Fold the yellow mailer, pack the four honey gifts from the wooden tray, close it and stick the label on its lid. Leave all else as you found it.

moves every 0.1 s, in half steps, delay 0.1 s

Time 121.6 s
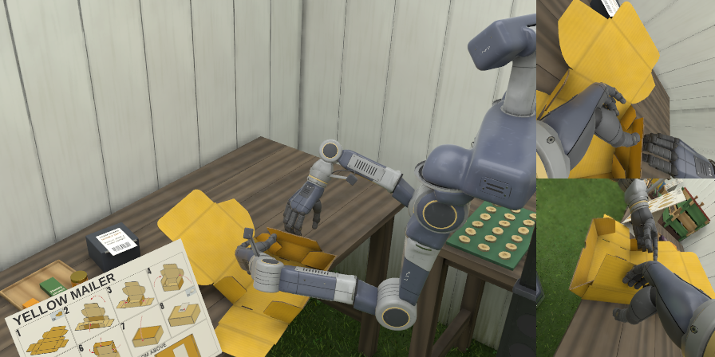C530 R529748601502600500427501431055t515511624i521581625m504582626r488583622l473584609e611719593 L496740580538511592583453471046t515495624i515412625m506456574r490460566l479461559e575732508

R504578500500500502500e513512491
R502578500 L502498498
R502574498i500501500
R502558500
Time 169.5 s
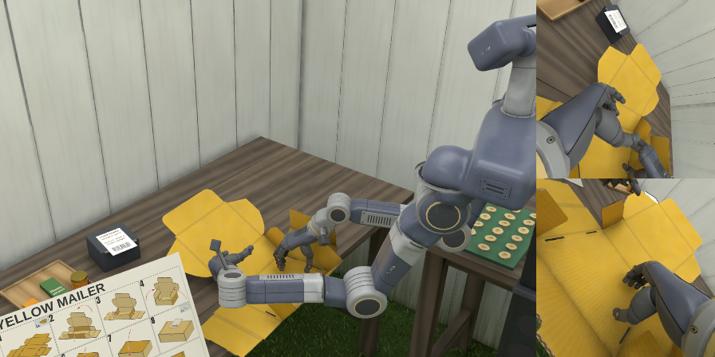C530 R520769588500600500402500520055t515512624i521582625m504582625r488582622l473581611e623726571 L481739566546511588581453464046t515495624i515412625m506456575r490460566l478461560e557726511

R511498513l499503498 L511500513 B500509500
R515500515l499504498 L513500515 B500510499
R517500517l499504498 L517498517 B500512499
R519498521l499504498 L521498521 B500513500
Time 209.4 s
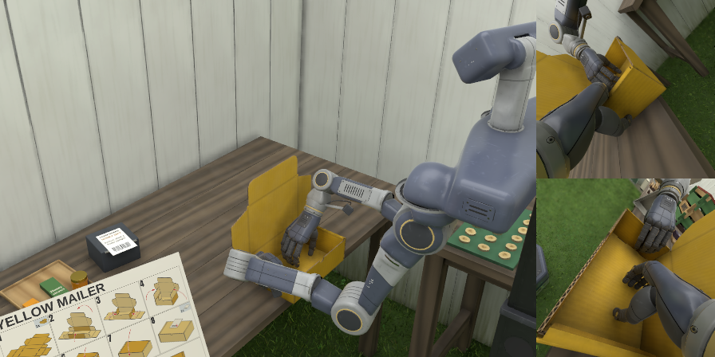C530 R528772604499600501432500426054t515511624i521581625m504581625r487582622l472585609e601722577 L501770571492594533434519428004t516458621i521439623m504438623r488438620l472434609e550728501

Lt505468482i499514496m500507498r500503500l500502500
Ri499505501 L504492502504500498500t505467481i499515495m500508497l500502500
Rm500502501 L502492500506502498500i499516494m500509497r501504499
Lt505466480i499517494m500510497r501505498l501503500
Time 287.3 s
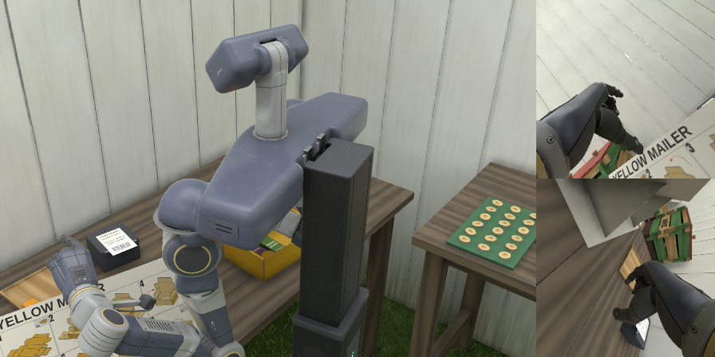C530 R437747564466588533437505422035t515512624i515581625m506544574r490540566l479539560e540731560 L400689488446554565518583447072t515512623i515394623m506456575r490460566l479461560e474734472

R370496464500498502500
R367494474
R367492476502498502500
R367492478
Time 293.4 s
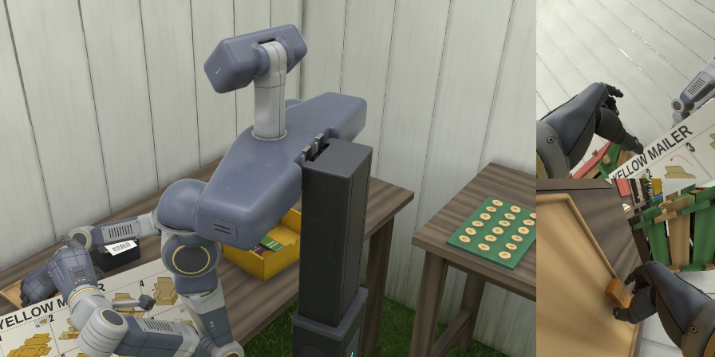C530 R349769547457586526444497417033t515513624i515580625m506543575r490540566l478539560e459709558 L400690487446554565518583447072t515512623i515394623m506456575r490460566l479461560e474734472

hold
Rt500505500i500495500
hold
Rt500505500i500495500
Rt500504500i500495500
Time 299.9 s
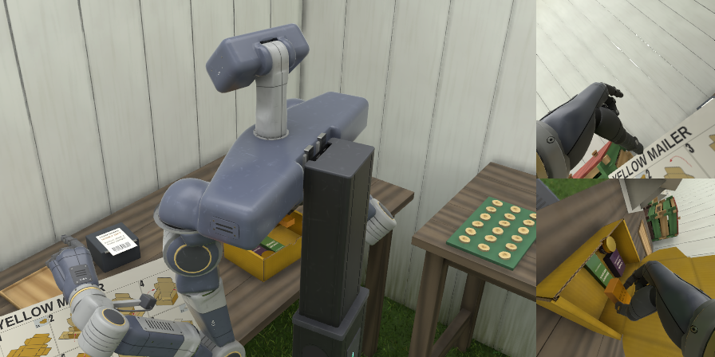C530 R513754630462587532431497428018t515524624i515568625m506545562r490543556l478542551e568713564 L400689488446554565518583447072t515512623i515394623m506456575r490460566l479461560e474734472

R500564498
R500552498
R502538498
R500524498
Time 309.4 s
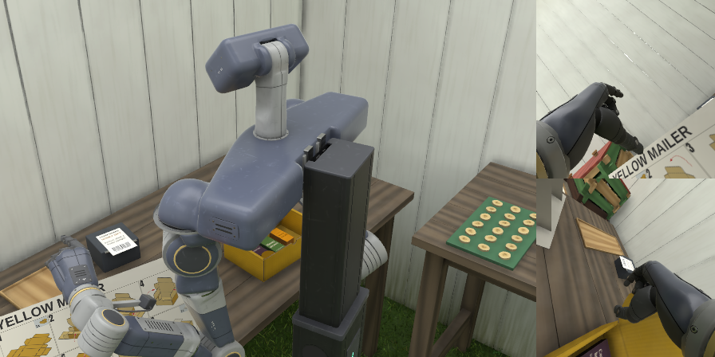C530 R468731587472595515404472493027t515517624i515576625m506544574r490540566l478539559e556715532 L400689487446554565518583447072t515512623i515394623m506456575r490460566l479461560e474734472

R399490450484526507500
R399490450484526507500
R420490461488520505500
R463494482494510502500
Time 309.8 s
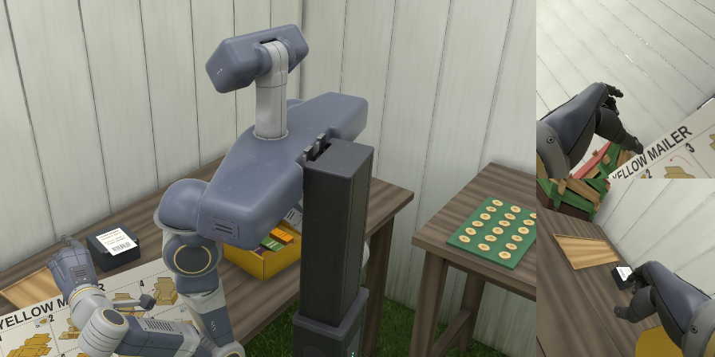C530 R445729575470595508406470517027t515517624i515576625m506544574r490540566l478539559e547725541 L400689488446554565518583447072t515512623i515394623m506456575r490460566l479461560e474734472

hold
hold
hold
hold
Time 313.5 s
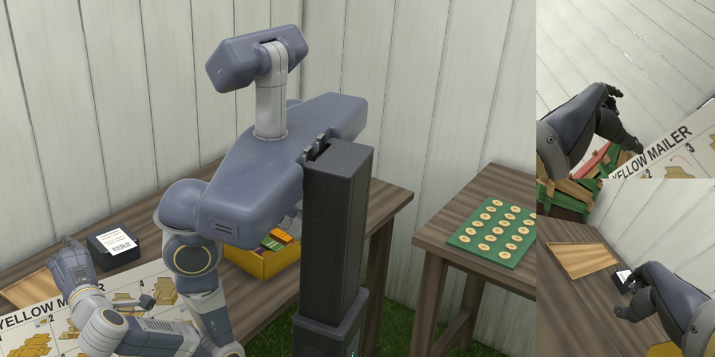C530 R441728573470595506407470521027t515517624i515576625m506544574r490540566l478539559e543727545 L400689487446554565518583447072t515512623i515394623m506456575r490460566l479461560e474734472

B485484492
B479476488
B473469485
B467464482
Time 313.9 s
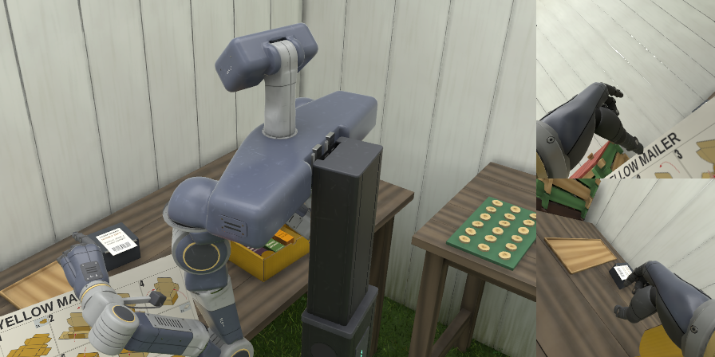C530 R450728577471595507408470523027t515517624i515576625m506544574r490540566l478539559e552727546 L407690492448554567517583447072t515512623i515394623m506456575r490460566l479461560e482734476

B462459480
B459456478
B457453477
B456452476
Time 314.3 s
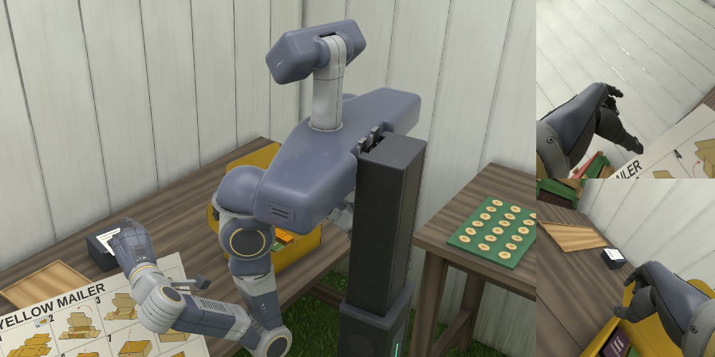C530 R477728588471595509409470529027t515517624i515576625m506544574r490540566l478539559e577727551 L430690507452554570514583446072t515512623i515394623m506456575r490460566l479461560e502734485

B455451475
B455452476
B457454477
B461457479
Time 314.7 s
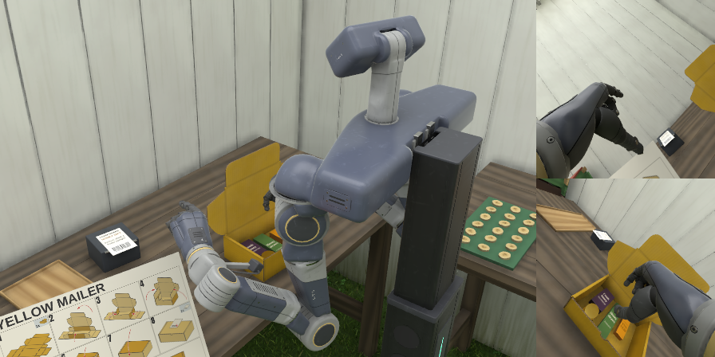C530 R512728600472595511412470536027t515517624i515576625m506544574r490540566l478539559e608727556 L458689522457554573509583445072t515512623i515394623m506456575r490460566l479461560e529734495

B465461480
B469467483
B475473486
B481479490
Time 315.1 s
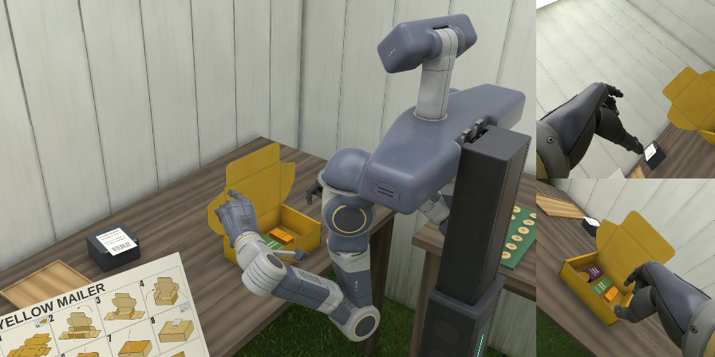C530 R541728607472595513414469541027t515517624i515576625m506544574r490540566l478539559e634727557 L483689533462554575506583444072t515512623i515394623m506456575r490460566l479461560e551734501

B488486493
B495494497
hold
hold
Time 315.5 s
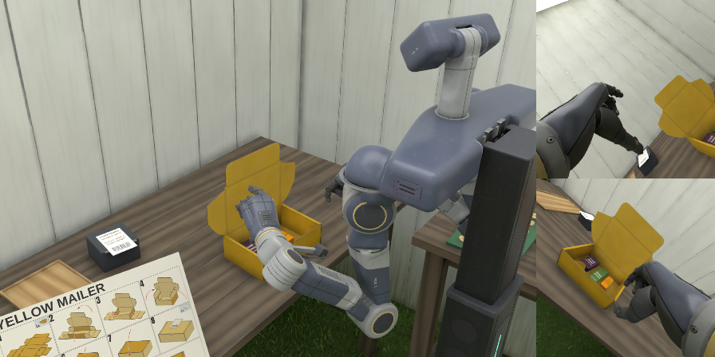C530 R552728609472595513415469543027t515517624i515576625m506544574r490540566l478539559e643727557 L492689536463553576504583444072t515512623i515394623m506456575r490460566l479461560e559734504

hold
hold
hold
hold
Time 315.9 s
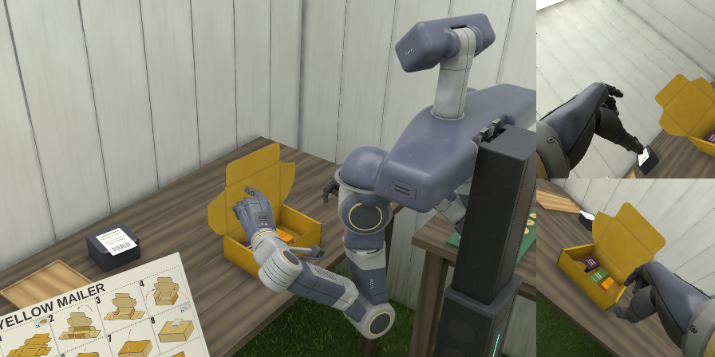C530 R550728609473595513415470543027t515517624i515576625m506544574r490540566l478539559e643727557 L490690536464554576505583444072t515512623i515394623m506456575r490460566l479461560e558734503

hold
hold
hold
hold
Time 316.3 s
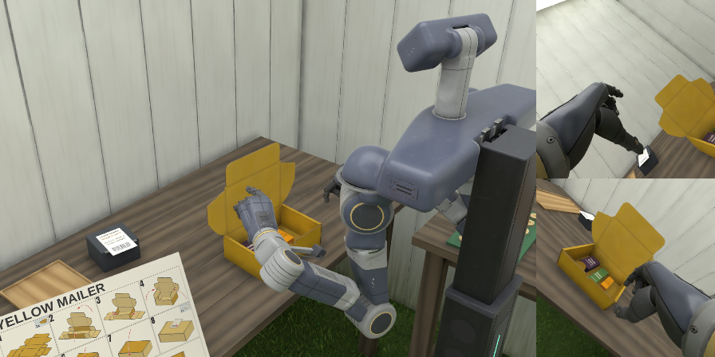C530 R550728609473595513415469543027t515517624i515576625m506544574r490540566l478539559e643727557 L491689536464554576505583444072t515512623i515394623m506456575r490460566l479461560e559734503

hold
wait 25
R488490529496488508500t501497500i500503500 L486504531496510494500t500498501i500506502
R474478562491478515500 L470510562495518486500t500490501i500518502
R463472580489472521500t500498500i500503500 L461512578493522484500t500488501
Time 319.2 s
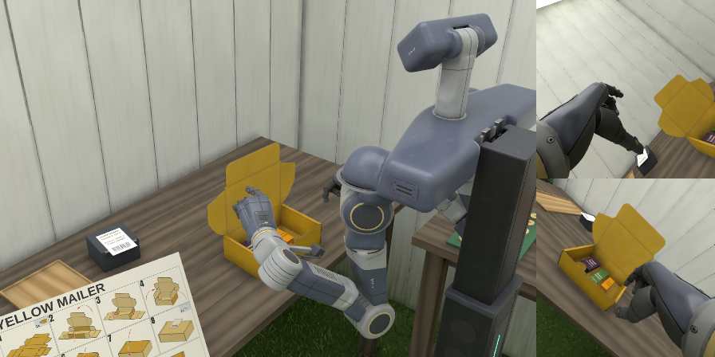C530 R549727611470595511414468540028t515516624i515576625m506544574r490540566l478539559e640729559 L490690538467555577505582443071t515512623i515395624m506456575r490460566l479461560e556734504

R458468592486466525500 L454514589491526481500t500487501i500512500
R456460601484462529500 L450516601491530477500i500511500
R453456605484462529500 L449518605491530477500i500505500
R453458603484462529500 L451518605489530477500t500497498i500505500
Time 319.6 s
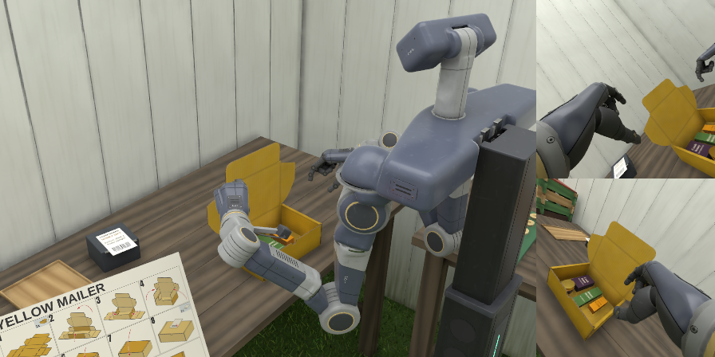C530 R541722628456589495413458525032t515515624i515579625m506544574r490540566l478539559e619735581 L482693555488562578505579438048t515498627i515413625m506456575r490460566l479461560e538733508

R456460599484464529500 L454516601489530477500t500492499
R454462595486466527500 L454516599491528479500t500494500i500501500
R443466579488468525500 L454516599491528479500t501491500i501511499m500500499r500500499l500499498
R430472560489474521500 L454518601491528479500t500498500i500501500r499500500l500500499
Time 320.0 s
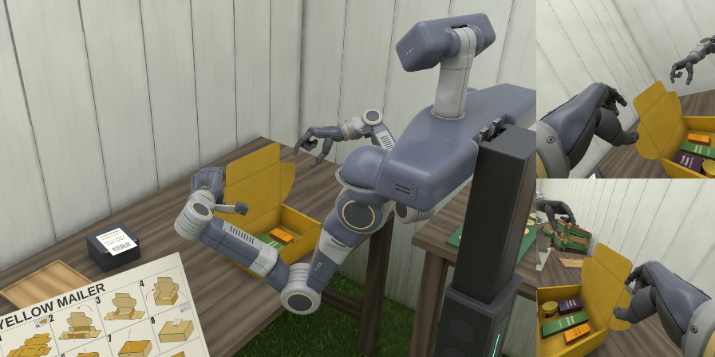C530 R528711652442575467420440505032t515515624i515579625m506544574r490540566l478539559e604727609 L470698581520567571502572431037t515490624i515420626m506456575r490460566l479461560e519726517

R444484531493484512500 L466530600493522482500t500494500i500505500r499500500
R472494506498494504500 L484542597495516486500t500499500i500495500r500500501
R492500496 L500532566496510494500i500497500m500500501
L506514528t500501500
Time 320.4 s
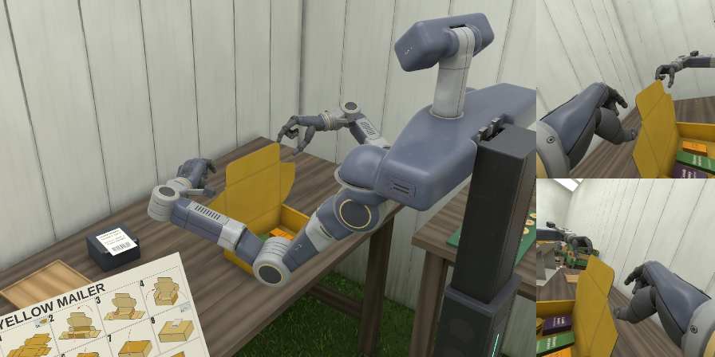C530 R516707660440566455427432497032t515515624i515579625m506544574r490540566l478539559e596717622 L463705603543566561499568427029t515485624i515425625m506456574r490460566l479461559e506715527

L504504506
hold
hold
R500500498
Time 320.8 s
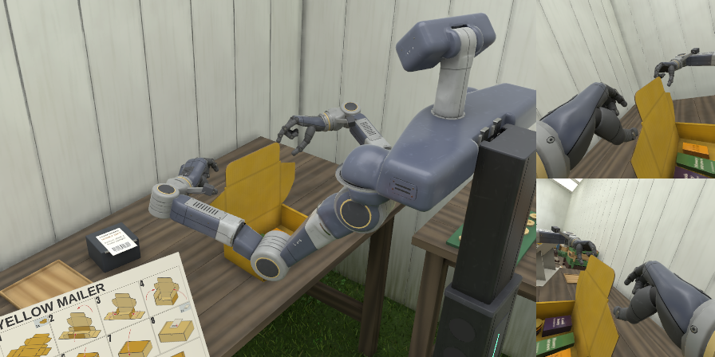C530 R517707660440566455427432498032t515515624i515579625m506544574r490540566l478539559e596717621 L464707607544567560498568426032t515485624i515421625m506456575r490460566l479461559e505714528

hold
hold
R502498496 L502498498
R502498496 L500498498
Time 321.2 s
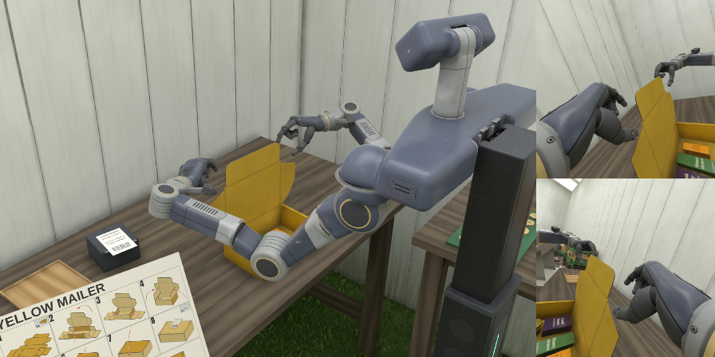C530 R516707660440566455427432498032t515515624i515579625m506544574r490540566l478539559e596717621 L464707607544567560498568426032t515485624i515421625m506456575r490460566l479461559e505714528

hold
hold
hold
R476504464500498502500 L531502520502500498500
R454508435502496506500 L558508540506504500500
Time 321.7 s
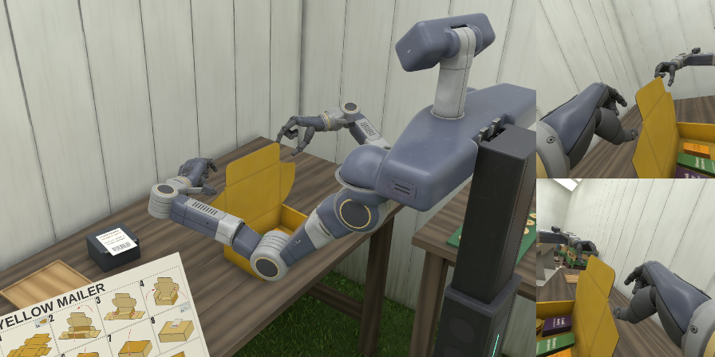C530 R516707659440566456427432498032t515515624i515579625m506544574r490540566l478539559e596717621 L464707607544567561499568427032t515485624i515421625m506456575r490460566l479461559e505713528

R460510441511492519500 L554512533519508511500
R480510463522488533500 L535512516533514522500
R500512474535476548500 L524512500548524537500
R513510481548466557500 L519510487559532548500
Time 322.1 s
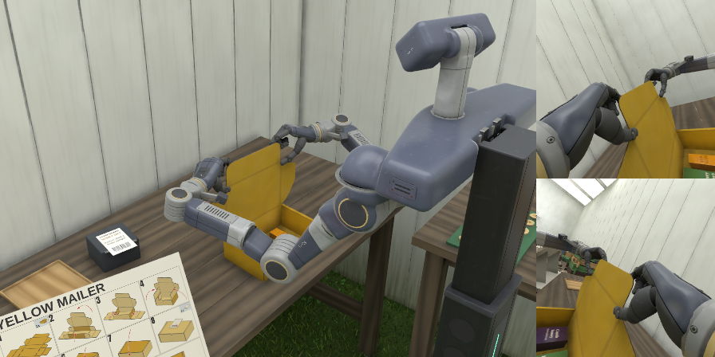C530 R508710648432560457441421483032t515515624i515579625m506544574r490540566l478539559e595721614 L474710614542560568484579441032t515486624i515421625m506456575r490460566l479461559e511717530

R517508485553468555500 L515508483557532552500
R517512485553472549500 L515510483549530553500
R517514483553474543500 L517514483543526555500t496500500
R517516483552478539500t496499500i500498500 L517516483537522550500
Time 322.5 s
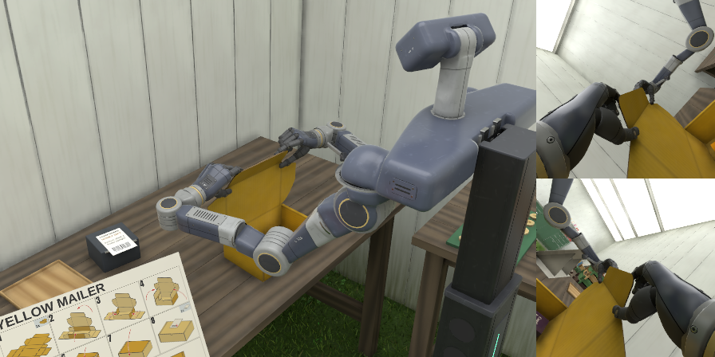C530 R511711645420546461483420442031t518515624i515581625m506544574r490540566l478539559e592718618 L477711611538546580442580482031t518485624i515420625m506456575r490460566l479461559e507713532

R517520485544484531500i501498501 L515520483529518544500t495502500
R515528485531490520500t495497500 L515528483520510531500t494503500
R517546485500508506500 L515546483506492500500
R517562487468528494500t497495500i502497500 L513564483496472468500t496505500
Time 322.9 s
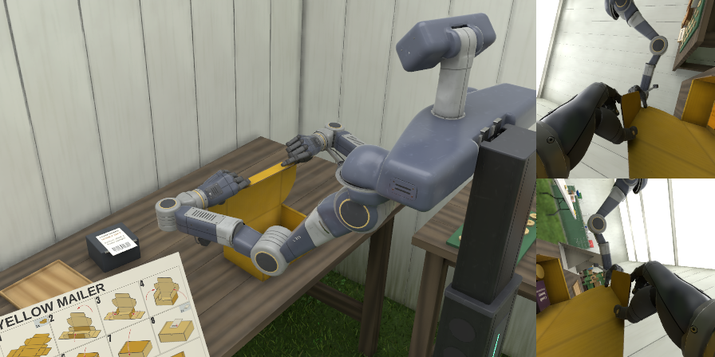C530 R514716642415539465503437422031t515516624i514581626m506544574r490540566l478539559e593717619 L480716608534539585422563502030t514483624i515420625m506456575r490460566l479461559e505712531

R513568489453542485500t500498500 L511568487487458453500t500502500
R506560494449550481500t501500500 L506560492479450451500t502500500
R500548502455550475500t502501500i501495499 L500546498475452456500t503499500i501504500
R496534508466544474500i501494499 L494534504474458464500i500505500
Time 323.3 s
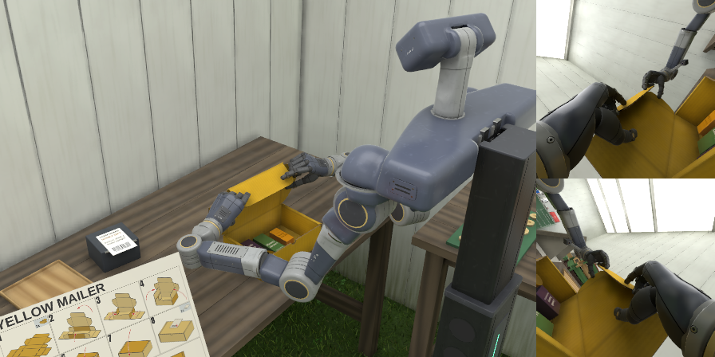C530 R516730641411540480474417451034t514513624i516582626m506544574r490540566l478539559e602728603 L482730606519540590451583473035t513487624i515418625m506456575r490460566l479461559e522726524

R496518506481526483500i500494499 L494518504483474479500i500505500
R500508504492510494500 Li500505500
R500502502 L498502500498498500500
L500500500
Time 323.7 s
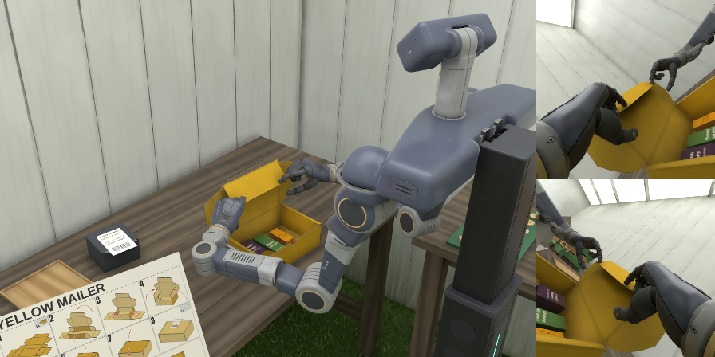C530 R516733642413547489458415467032t515514624i516579625m506544574r490540566l478539559e607732594 L480733606510547588468585458032t515486624i515421626m506456575r490460566l479461559e531730520

Ri499497500
R508494502498502498500 L499496492498498498500
R539476520487514487500 L480478463487486487500i500502499
R568460540476530474500 L460460433476472474500
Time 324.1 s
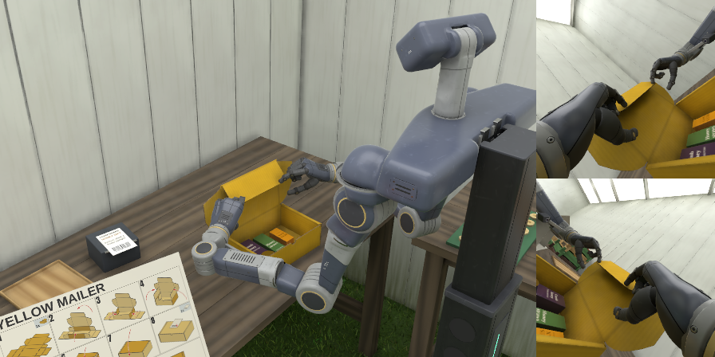C530 R517733643413549489456416469031t515514624i515577625m506544574r490540566l478539559e607732594 L479733605510549587470584456032t515486624i515422626m506456575r490460566l479461559e531730519

R571462547469542476500i500500501 L452460431476458468500i500501499
R559474550467550482500i500501500 L451472445482450467500i500499500
R547484551465554486500i500503500 L449482455486446467500i500497501
R535486552467556486500 L448488465486444467500
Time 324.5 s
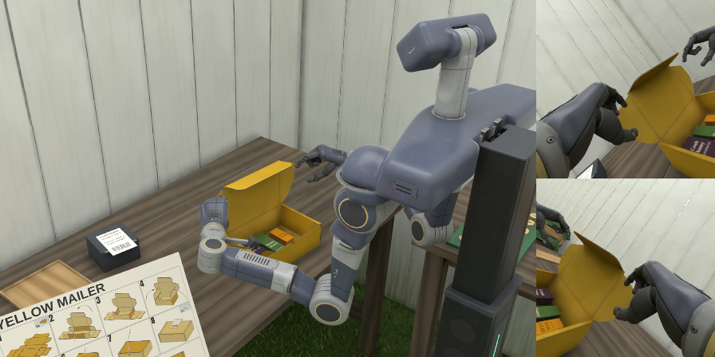C530 R531726655422562504438422507031t515514624i515577625m506544574r490540566l478539559e614734586 L468726591496562578508578438031t515486624i515423625m506456575r490460566l479461559e538733513

R506486559469554486500 L442488492486446467500
R476486567469550486500 L434486526486450469500
R441486572473542486500 L428484560486458473500
R423486569479534489500 L431486578487466479500
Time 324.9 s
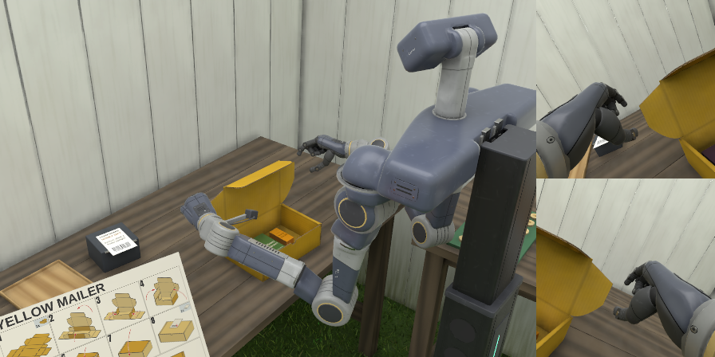C530 R531724669433573516441435549032t515514624i515579625m506544574r490540566l478539559e614734585 L453724592483573567550565442032t515486624i515421626m506456575r490460566l479461559e540733512

R441490544486522493500 L456490557493478488500
R475494516494510498500 L484494525
R496496498 L500496504500498498500
hold
